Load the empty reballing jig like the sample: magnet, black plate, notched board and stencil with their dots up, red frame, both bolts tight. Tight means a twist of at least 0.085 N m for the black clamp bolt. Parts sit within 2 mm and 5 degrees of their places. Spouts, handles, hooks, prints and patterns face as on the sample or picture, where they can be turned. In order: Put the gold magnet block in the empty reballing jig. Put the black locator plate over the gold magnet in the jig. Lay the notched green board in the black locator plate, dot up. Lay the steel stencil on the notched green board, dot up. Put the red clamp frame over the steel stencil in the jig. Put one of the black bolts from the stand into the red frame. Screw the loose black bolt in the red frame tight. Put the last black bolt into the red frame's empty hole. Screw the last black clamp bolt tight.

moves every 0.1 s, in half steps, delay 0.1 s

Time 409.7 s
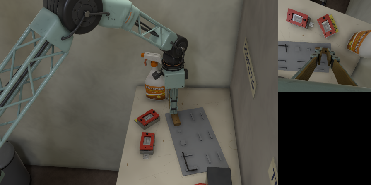C541 R519739496499600499487501599020e449581437

R504504505
hold
R500500500503500499500
hold
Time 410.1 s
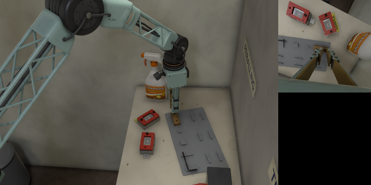C541 R519740496500600500486500599020e450581437

hold
hold
R500504500
R500510500
R502516501
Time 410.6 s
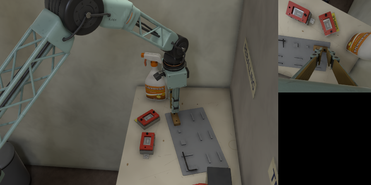C541 R519740496500600500486500599020e450581437

R500520500
R500520500
R500520500
R500514500
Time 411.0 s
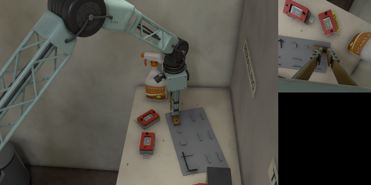C541 R519745496500600500486500599020e451584438

R500506500500500500480
R500500500
hold
hold
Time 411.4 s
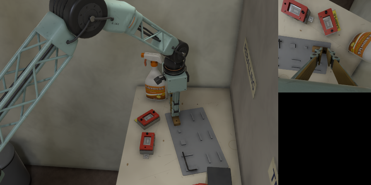C541 R519745496500600500486500599014e451584438

hold
hold
hold
R500494500
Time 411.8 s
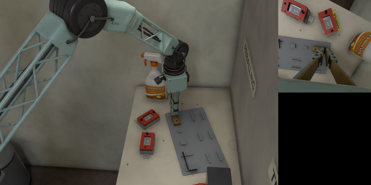C541 R519745496500600500486500599007e451584438

R500486500
R498470499
R499460497500496500500
R494456491498480499500
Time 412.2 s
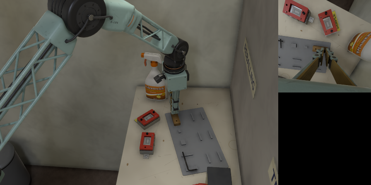C541 R519741496500600500486500599007e450581437

R489464484498462499500
R479480473499444502500
R475490465499430502500
R471498460499424502500
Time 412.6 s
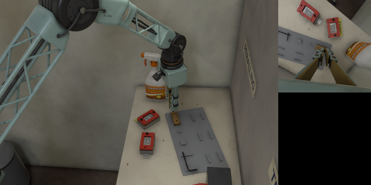C541 R516735491500600500449500586007e446574433

R471500460499422502500
R471500460499420502500
R471500460497420501500
R469498459497420501500
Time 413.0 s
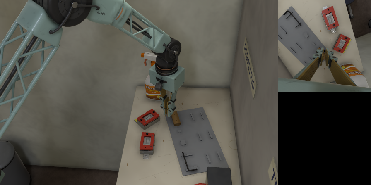C541 R509735483501600501410500544007e444568429

R469498459497420501500
R472500459499422502500
R471500460499422502500
R471500460499420502500
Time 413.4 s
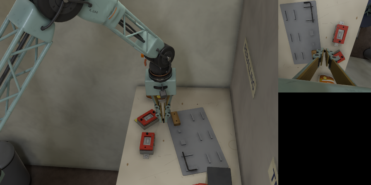C541 R504735475501600501400501495007e441562424

R469500459497420501500
R469498459497420501500
R469500459497420501500
R471502460499422502500
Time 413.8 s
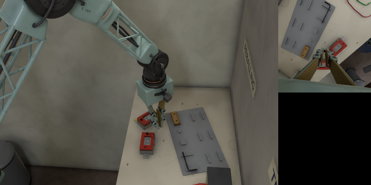C541 R497735467501600501420501440007e438557420

R471500460499422502500
R471500460499420502500
R469500459497420501500
R472498459497420501500
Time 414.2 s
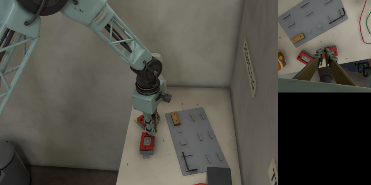C541 R490735457501600501473501404007e436553416

R471498460497422501500
R473500464497426501500
R477502469497434501500
R485504479499454502500
